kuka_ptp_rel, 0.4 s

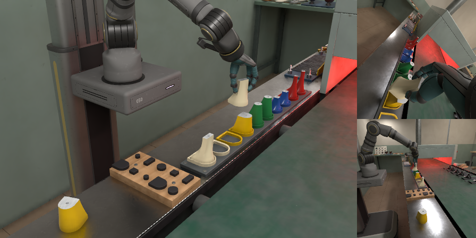R joints 39 29 37 98 25 50 -89, 502 41 902, 0 1 -100, 38 93 1, 29, tips 13 18 104, 20 59 105, 5 59 105. Torso joints 483. Base. Camera 966 -828 1277, -56 70 -44, 78 62 0

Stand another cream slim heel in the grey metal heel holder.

PTP_REL {A1 1.40, A2 16.88, A3 -3.96, A4 -22.72, A5 -9.87, A6 19.24, A7 -14.79}
GRIP(14.1)
